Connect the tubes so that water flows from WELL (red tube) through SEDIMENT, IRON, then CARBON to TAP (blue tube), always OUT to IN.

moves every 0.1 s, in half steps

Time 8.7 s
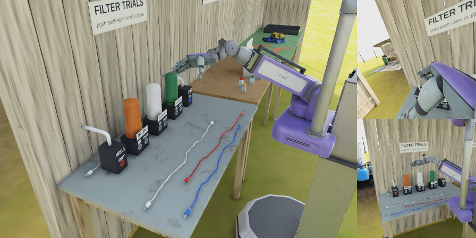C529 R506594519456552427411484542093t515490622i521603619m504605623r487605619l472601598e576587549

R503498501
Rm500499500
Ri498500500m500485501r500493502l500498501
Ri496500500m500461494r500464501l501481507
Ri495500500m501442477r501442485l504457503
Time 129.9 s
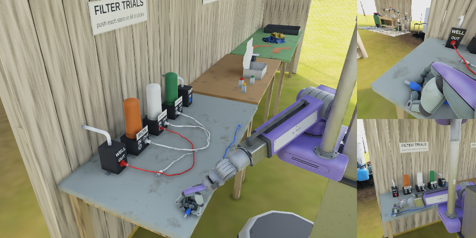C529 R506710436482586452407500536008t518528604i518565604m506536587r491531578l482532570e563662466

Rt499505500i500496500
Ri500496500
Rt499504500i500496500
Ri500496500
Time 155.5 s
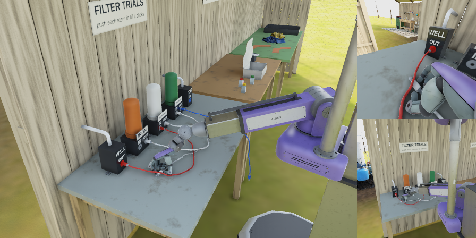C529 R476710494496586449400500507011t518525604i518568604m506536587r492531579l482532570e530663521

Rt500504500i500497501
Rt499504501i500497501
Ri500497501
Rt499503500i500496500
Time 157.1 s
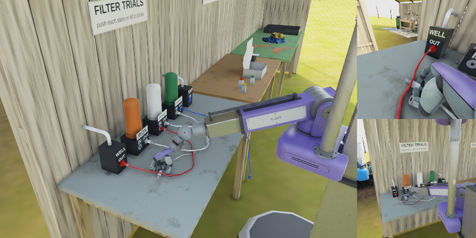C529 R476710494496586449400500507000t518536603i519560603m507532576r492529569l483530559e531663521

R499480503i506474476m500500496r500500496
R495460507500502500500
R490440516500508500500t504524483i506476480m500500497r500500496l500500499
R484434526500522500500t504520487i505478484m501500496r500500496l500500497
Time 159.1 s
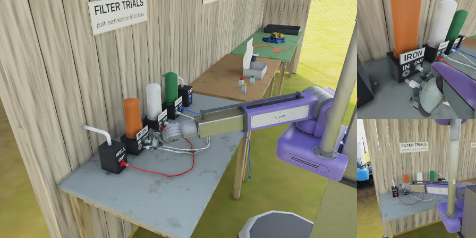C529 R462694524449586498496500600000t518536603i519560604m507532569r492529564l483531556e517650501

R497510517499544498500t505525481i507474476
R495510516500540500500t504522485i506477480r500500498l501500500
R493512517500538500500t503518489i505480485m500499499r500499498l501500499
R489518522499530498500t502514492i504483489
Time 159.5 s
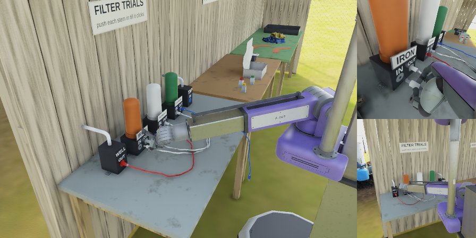C529 R461697528451586512523500597000t518536603i519560604m507532569r492529563l483531555e507652498

R482522522499520498500t502511493i503485490
R482520518500512500500r499500499l500500501
Rm500501501
R499502503
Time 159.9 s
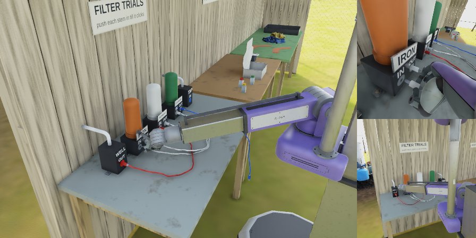C529 R458701531452586516533500594000t518536603i520561605m507532568r492528563l483530555e500655499

hold
hold
R494500501499498498500
R486502503
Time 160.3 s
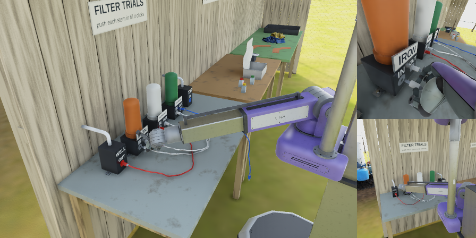C529 R457701531453587516533500595000t518536603i520561605m507532570r492528563l482530555e500655499

R483502506
R488500506
R490498507500502500500
R491498505t503511494r500501500l501501502
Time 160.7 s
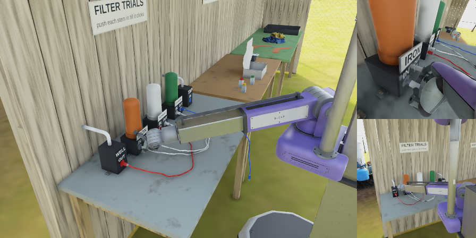C529 R455701532453587516533500595000t518536603i520561605m507532570r492528563l482530555e497655500

R491498505500502500500
R488498504500502500500t503515492i503482486
R485500505500504500500t504518490i504480484l501500501
R481500507500504500500t504521487i505478481
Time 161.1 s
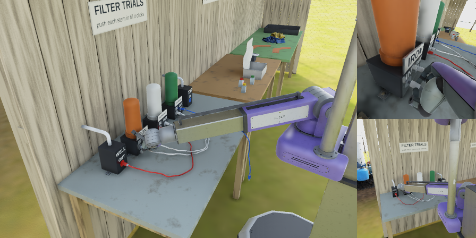C529 R453702533454587517535500594000t518536603i519560603m507532570r492529564l483531556e494656500

R479502508500506500500t504524484i506477479
R477500507500506500500t505526482i507475477
R472502507500506500500t505527479i507474477
R470504506
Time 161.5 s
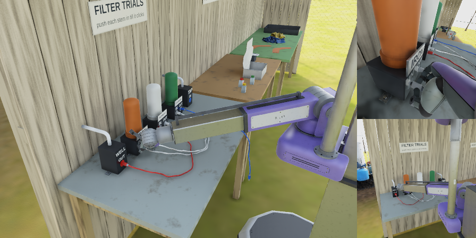C529 R451701533454587520539500592000t516537603i519560602m507532570r492529564l483531556e491656500

Ri506475479
R476504506499500498500
hold
hold
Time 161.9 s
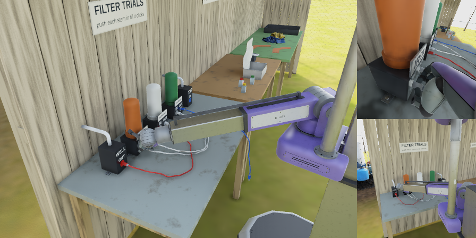C529 R450701534455587520540500592000t515538602i519561602m507532570r492529564l483531556e489656500

R493502504500494500500
R501500502500490500500
R507500501499488498500
R512498501499488498500
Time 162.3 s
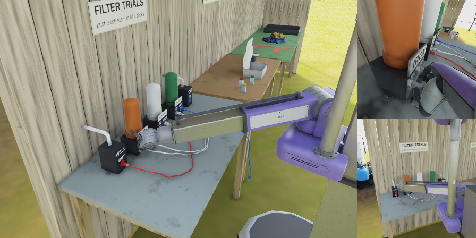C529 R451701534453587518535500594000t517538603i519561602m507532570r492529564l483531556e492656501

hold
Rt504524479i506475480
hold
Rt504526477i506474478
hold
R503496501
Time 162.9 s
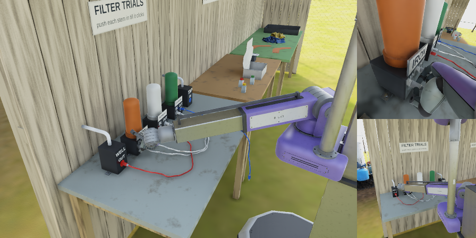C529 R451701534453587516532500595000t518537603i519560602m507532570r492529564l483531556e493656501

hold
hold
hold
R503498501
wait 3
Rt502520485i504480486
Rt500506496i501493497r500500499
Rt500499500i500501500r500500499l500500499
Rr499500500l499500500
Rt500499499i500500499r499500500l500500501
Rt500499499i500500499r500500501l501500501
Rt500496501i499502500r501500500l501500500
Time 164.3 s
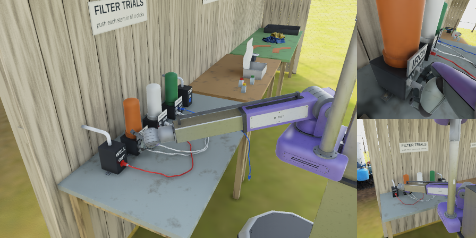C529 R451701534453587516533500595000t517535604i519563602m507532570r492529564l482531556e493656501

Rt500492501i499506502m500501506r500500503l501500504
Rt500491501i499507503m499502509r500501507l500500505
Rt500496499i499504502m499502509r499501505l500501510
R504494500i499500501m499503509r500500503l500500505
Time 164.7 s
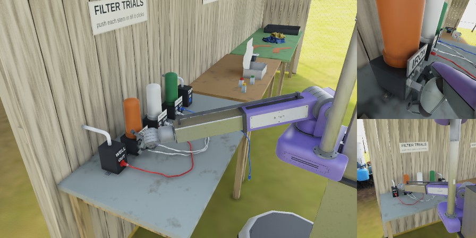C529 R451702534453587516533500595010t517527604i518569605m507534577r492530570l483531562e493656501

R515482499i500498500m500502507r500501503l500500504
R530468498t500497500i500502500m500501506r500501503l500500502
R552460505500502500500m500501504l500501502
R565462514500504500500t500498500i500502500r499501503l500501502
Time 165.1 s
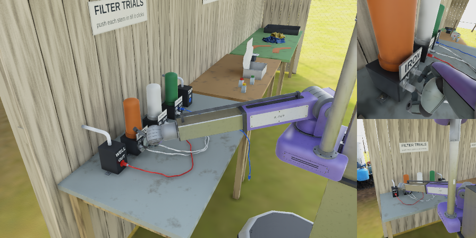C529 R456697534453587516533500594012t518525604i518570605m507536585r492531574l482531565e498652501

R572472522500506500500t499498500i499502500r499501503l500501502
R568482524m500500501l500501502
R554490522500504500500r500500502l500501502
R538494517l500500504
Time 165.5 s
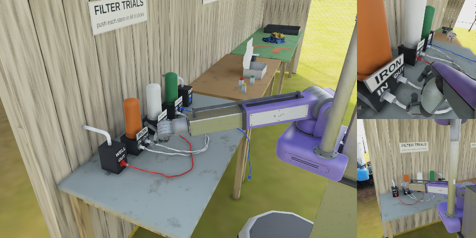C529 R468693538454587517535500593015t517524604i517572605m507536587r491531577l482532568e510648505

R521498510l500500502
R511498503500502500500
Rl500500501
hold
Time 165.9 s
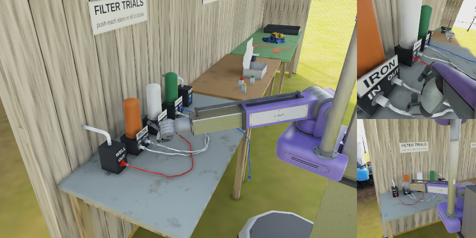C529 R471693539454587518537500593015t517523604i517572605m507536587r491531578l482532570e512648506

hold
B498498500
B495492500
B489483501
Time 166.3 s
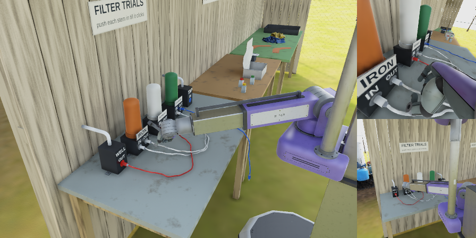C529 R473693539454587518537500593015t517523604i517572605m507536587r491531578l482532570e513648506

B483474501
B478466501
B474459501
B470452501
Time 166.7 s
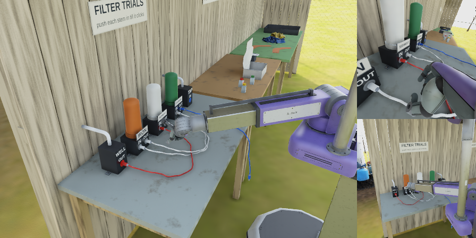C529 R490693545454587518536500593015t517523604i517572605m507536587r491531578l482532570e528648511

B466448501
B463444501
B462442501
B462441502
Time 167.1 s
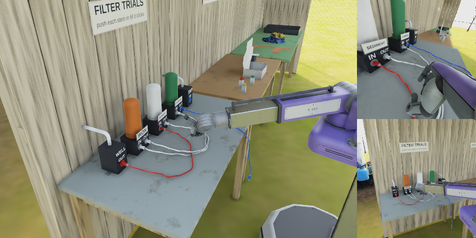C529 R516693553454587518536500593015t517523604i517572605m507536587r491531578l482532570e554648519

B462440502
B463442502
B464445501
B466449501
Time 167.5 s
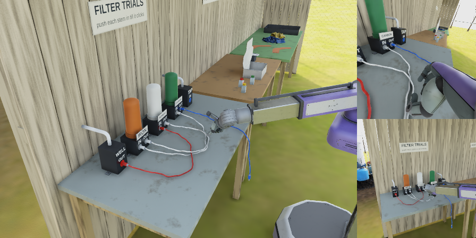C529 R543693562454587518536500593015t517523604i517572605m507536587r491531578l482532570e581648528

B471455501
B475461501
B479468501
B484476501
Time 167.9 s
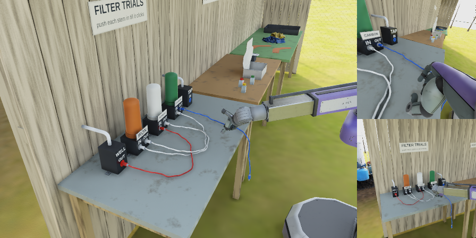C529 R560693567453587517535500594015t517523604i517572605m507536587r491531578l482532570e600648534

B491485500
B496494500
hold
hold
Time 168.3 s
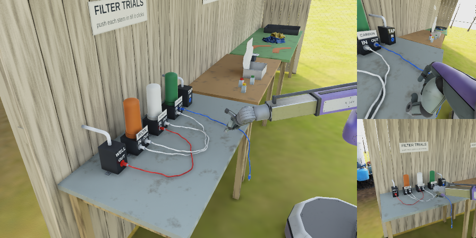C529 R563693567454587517535500594015t517523604i517572605m507536587r491531578l482532570e604648535

hold
hold
hold
hold
R511498519500504500500
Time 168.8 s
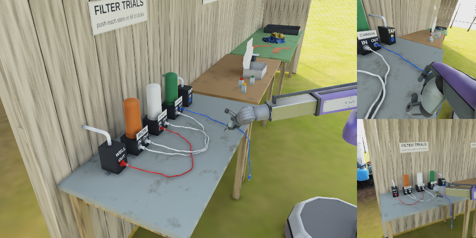C529 R563693568454587517535500594015t517523604i517572605m507536587r491531578l482532570e604648535

R524498540500508500500
R542500564501510502500
R555502576501510502500
R560506577500508500500
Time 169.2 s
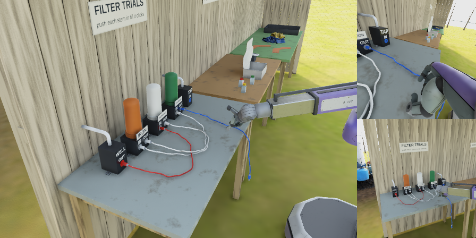C529 R569693578454586520540500592015t517523604i517572605m507536587r491531578l482532570e609648543

R556510568500508500500
R540516549500506500500
R524520531
R512514516
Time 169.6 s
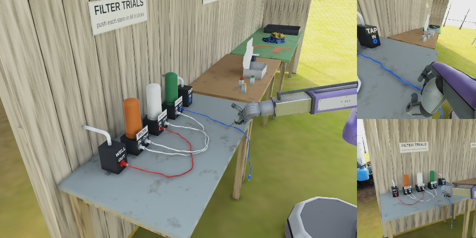C529 R577696588455586522544500590015t517523604i517572605m507536587r491531578l482532570e616651551

R507506505500502500500
hold
hold
hold
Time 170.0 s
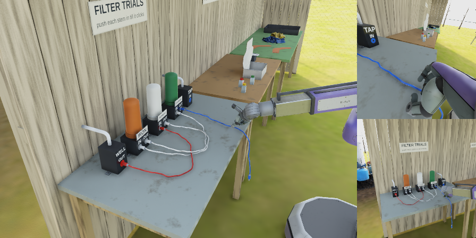C529 R578697589455587522544500590015t517523604i517572605m507536587r491531578l482532570e616652552

R503500510496500493500
R504504518493500486500t500501500i500499500
R503512523489500477500t500502500i500498500m500500499r500500499l501500500
R502518521486500471500t500501500i500499500m499500500
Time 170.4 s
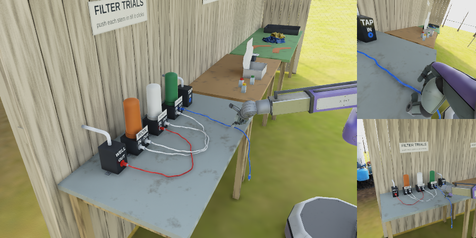C529 R578699591462591518544500590014t517524604i517571605m507536587r491531578l482532570e613651555

R503520519486500467500t500501500i500499500
R503522516486500467500t500502499i500498499m500499497r500499497l501500498
R503530512488500475500t501502500i500497500m501500500r500499500l500501501
R503538510492500484500i500498500m501500500r500500499l500501500
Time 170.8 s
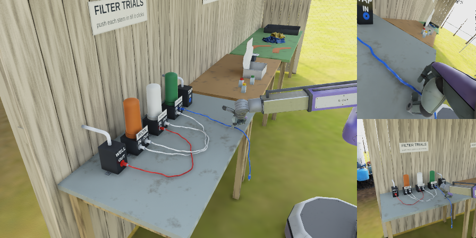C529 R579705594482598509544500590011t517526603i517569605m507536585r491531577l482532569e604652561

R503538505496500491500t501500501i500500501m500501502r500500501l500501502
R502530504i500499500
R503516501t500502499i500497499m500499498r500500498l501499499
Rt500501500i500499500m500500501r500501500l500500501
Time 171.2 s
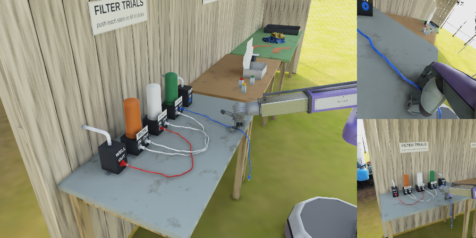C529 R579710594485599508544499590009t518527604i518567605m507536585r491531577l482532569e603657562

Rt500503499i500498499m500500499r500500498l501500499
Ri500498500m500499497r500499496l501500498
Rm500498496l501499496
Rt500501500m500498496r500499496l501499496
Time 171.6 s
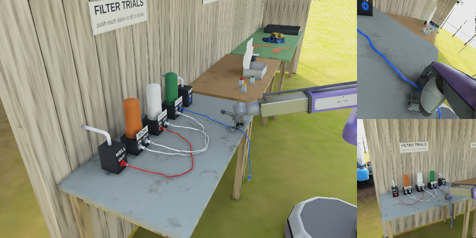C529 R579710594485599508544499590005t518530603i518565604m507534583r492530575l482531566e603657562

Rt500501500i500498500m500499496r500499496
Rt500502500r500499496
Ri500498500l501500499
Rt500502500m500500499
Rt500502500i500498500m500500499r500500498
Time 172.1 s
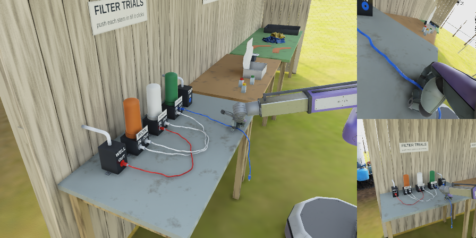C529 R579710594485599508544499590002t518532603i518563604m507534579r492530571l483531564e603657562

Rt500502500
Rt500502500i500498499
Rt500502500i500498499
hold
Rt500502500i500498500
Rt500501501m499503509r499502507l499502507
Rt500504501i500496500
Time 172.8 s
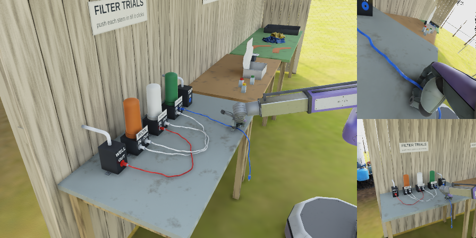C529 R579710594485599508544499590000t517535603i519560604m507534580r492530572l482531565e603657562

hold
Rt500504500i501496499m500501502
Ri501495499
Rt500502500l501500501
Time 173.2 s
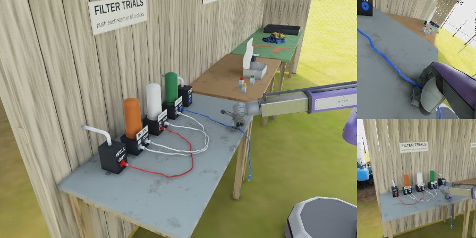C529 R579710594485599508544499590000t517539604i520556604m506536587r491532578l481533570e603657562

Rt500502500i500495499
Rt500498500i500499499
Rt501501498i501496497m500499498r500499498l501500499
Rm500498496r500499496l501499497
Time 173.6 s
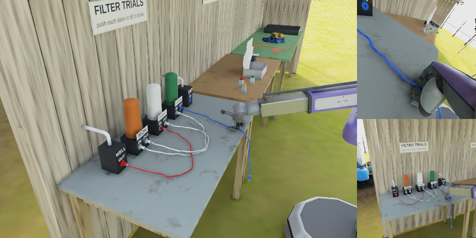C529 R579710594485599508545499590000t518538603i520554603m506536586r491531578l482532570e603657562

Rm500498496l501499496
Rm500498496r500499496l501499496
Rm500499496r500499496
Rr500499496l501500498
Rt500503499m500500497r500499496l501500498
R503496501i500496498m500499496r500499496l501500498
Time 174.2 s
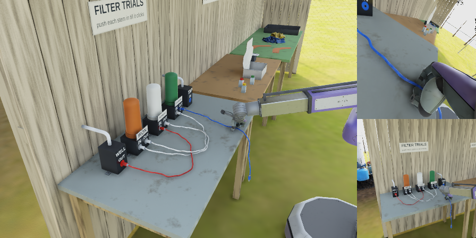C529 R579710594485599508545499590000t518539603i520554603m506534579r491530572l483531564e603657562

Rr500499496l501500498
Rm500499496r500499496l501500498
Rt500504498r500500496l501500498
Ri501495497m500500497
Rr500500497l501500499
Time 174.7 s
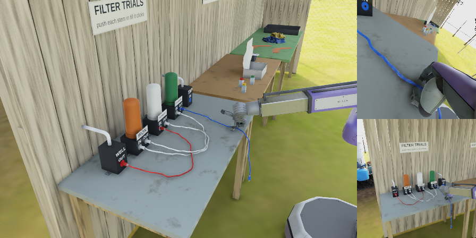C529 R579710594485599508545499590000t517539603i519554603m506533574r492529568l483531560e603657562

R509494496t501506497i502494496m500500497r500500496l501500499
R523486489t501507497i502493496l501500498
R537474484i501493495m500499497r500500496
R543464483t501508496i499492495
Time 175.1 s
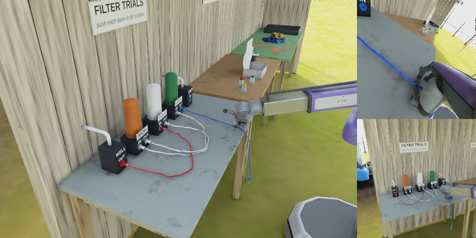C529 R582708593485599508545499590000t519539604i523555604m506533571r492529565l483531558e606655561

R548454483t500508495i498491494
R544444490501498502500t500509495i501490493
R537434498502494504500
R529428506502488504500
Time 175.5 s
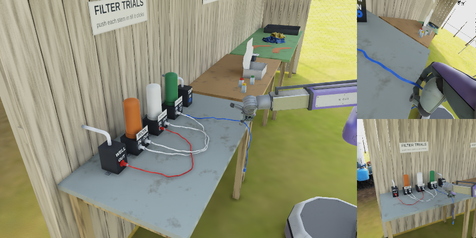C529 R590697591484598508542500591000t519539603i519554603m507532570r492529565l483531557e614647559

R526422512504482507500
R520416519504476509500
R517414525503474512500
R512414530503472512500
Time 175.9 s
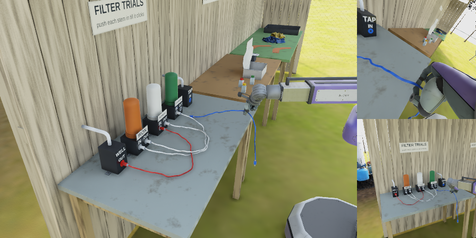C529 R594681594477597507528500596000t519539603i519554603m507532570r492529565l483531557e625634561

R508414534503472512500
R503414538503472512500
R499416543502474513500
R495416549502474513500
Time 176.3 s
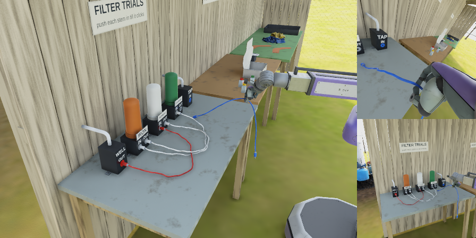C529 R594667601470595504512500599000t519539603i519554603m507532570r492529565l483531557e634622567

R492420551502476513500
R489422554502476513500
R487428555499476512500
R485432556499478512500
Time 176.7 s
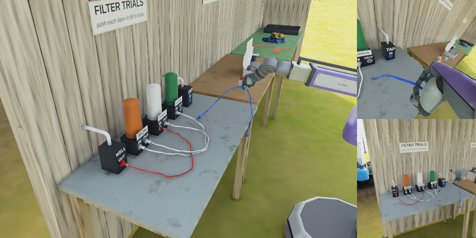C529 R590651611462593498494500600000t519539603i519554603m507532570r492529565l483531557e638611578

R482436558498478510500
R479442557500480509500
R478446560500480509500
R479452562498482510500
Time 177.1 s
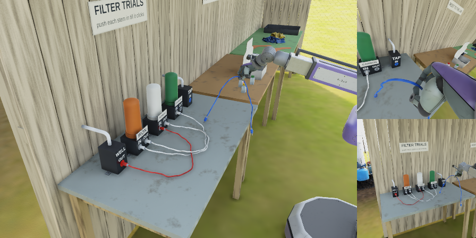C529 R586640622458590492481500598000t519539603i519554603m507532570r492529565l483531557e639603590

R478454564498482510500
R474456566498482510500
R472460565498482510500
R471462568498482510500
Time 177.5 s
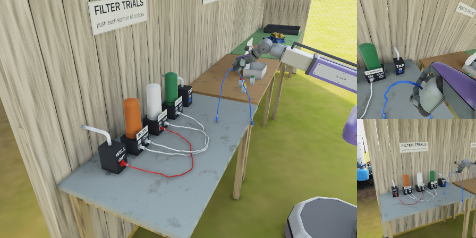C529 R581633633455588486471500596000t519539603i519554603m507532570r492529565l483531557e637597604

R469468569497482508500
R468472571499484507500
R468476567498488505500
R471480563498492505500
